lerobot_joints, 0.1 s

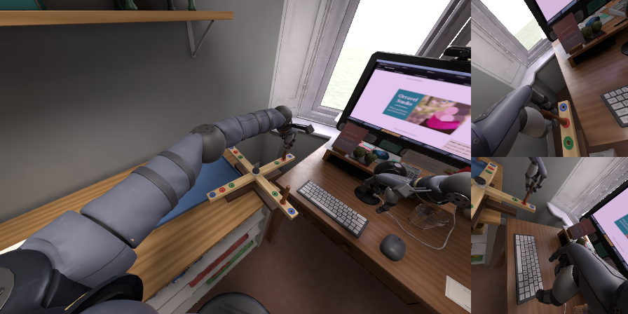R joints 111 71 -123 110 -106 41 -150, 538 -322 183, 0 0 -100, 95 30 0, 42, tips 15 8 124, 15 86 125, 7 44 74, -10 40 66, -22 39 59. L joints 87 -4 -99 31 87 -47 18, 749 -38 172, -1 -2 -100, -93 38 0, 7, tips 15 -34 125, 24 -54 126, 6 -58 125, -10 -42 59, -22 -41 53. Torso joints 702. Base. Head 17 43. Camera 129 24 639, 70 22 -68, 30 -96 0
{"right_j1.pos": 111.0, "right_j2.pos": 70.7, "right_j3.pos": -123.2, "right_j4.pos": 110.0, "right_j5.pos": -106.1, "right_j6.pos": 41.4, "right_j7.pos": -150.4, "right_grip.pos": 44, "right_thumb_x.pos": 15.1, "right_thumb_y.pos": 7.9, "right_thumb_z.pos": 124.2, "right_index_x.pos": 15.5, "right_index_y.pos": 85.8, "right_index_z.pos": 125.5, "right_middle_x.pos": 6.5, "right_middle_y.pos": 43.8, "right_middle_z.pos": 74.0, "right_ring_x.pos": -9.6, "right_ring_y.pos": 39.8, "right_ring_z.pos": 66.1, "right_little_x.pos": -21.5, "right_little_y.pos": 39.1, "right_little_z.pos": 59.2, "left_j1.pos": 87.1, "left_j2.pos": -4.2, "left_j3.pos": -98.5, "left_j4.pos": 31.3, "left_j5.pos": 86.5, "left_j6.pos": -47.3, "left_j7.pos": 17.6, "left_grip.pos": 7, "left_thumb_x.pos": 14.6, "left_thumb_y.pos": -34.3, "left_thumb_z.pos": 124.5, "left_index_x.pos": 24.0, "left_index_y.pos": -54.2, "left_index_z.pos": 126.0, "left_middle_x.pos": 6.4, "left_middle_y.pos": -57.6, "left_middle_z.pos": 125.4, "left_ring_x.pos": -9.7, "left_ring_y.pos": -41.6, "left_ring_z.pos": 58.7, "left_little_x.pos": -21.7, "left_little_y.pos": -41.0, "left_little_z.pos": 53.3, "t1.pos": 701.6, "forward.pos": 0.0, "left.pos": 0.0, "turn_left.pos": 0.0, "pan.pos": 17.2, "tilt.pos": 42.8}

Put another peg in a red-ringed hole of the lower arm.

{"right_j1.pos": 111.0, "right_j2.pos": 70.7, "right_j3.pos": -123.2, "right_j4.pos": 110.0, "right_j5.pos": -106.2, "right_j6.pos": 41.4, "right_j7.pos": -150.3, "right_grip.pos": 44, "right_thumb_x.pos": 15.2, "right_thumb_y.pos": 8.2, "right_thumb_z.pos": 124.2, "right_index_x.pos": 15.5, "right_index_y.pos": 85.9, "right_index_z.pos": 125.5, "right_middle_x.pos": 6.5, "right_middle_y.pos": 43.7, "right_middle_z.pos": 73.6, "right_ring_x.pos": -9.7, "right_ring_y.pos": 39.7, "right_ring_z.pos": 66.1, "right_little_x.pos": -21.3, "right_little_y.pos": 39.1, "right_little_z.pos": 59.3, "left_j1.pos": 86.2, "left_j2.pos": -4.4, "left_j3.pos": -98.5, "left_j4.pos": 30.8, "left_j5.pos": 86.1, "left_j6.pos": -46.6, "left_j7.pos": 17.5, "left_grip.pos": 0, "left_thumb_x.pos": 15.7, "left_thumb_y.pos": -41.9, "left_thumb_z.pos": 122.5, "left_index_x.pos": 22.7, "left_index_y.pos": -49.7, "left_index_z.pos": 123.8, "left_middle_x.pos": 6.2, "left_middle_y.pos": -52.9, "left_middle_z.pos": 123.5, "left_ring_x.pos": -9.8, "left_ring_y.pos": -41.6, "left_ring_z.pos": 58.7, "left_little_x.pos": -21.4, "left_little_y.pos": -41.0, "left_little_z.pos": 53.4, "t1.pos": 701.6, "forward.pos": 0.0, "left.pos": 0.0, "turn_left.pos": 0.0, "pan.pos": 17.3, "tilt.pos": 42.8}
